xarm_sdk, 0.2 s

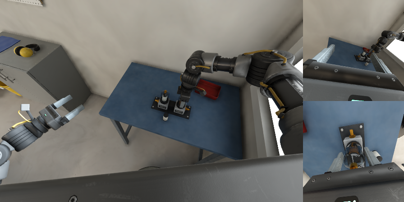R 536 -234 108, 0 0 -100, -94 34 0, 63. L 459 304 283, 71 -70 -7, -67 -70 24, 110. Camera 121 -6 755, 55 -5 -83, -9 -100 0
right.set_servo_cartesian([535.5, -234.0, 108.2, -179.8, 0.0, -109.8])
right.set_gripper_position(490)
left.set_servo_cartesian([459.1, 303.5, 282.6, 105.9, -75.3, 30.1])
left.set_gripper_position(850)

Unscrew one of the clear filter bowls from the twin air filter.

right.set_servo_cartesian([535.3, -233.5, 108.5, -179.8, 0.0, -140.8])
left.set_servo_cartesian([459.2, 303.4, 282.8, 105.9, -75.3, 30.1])
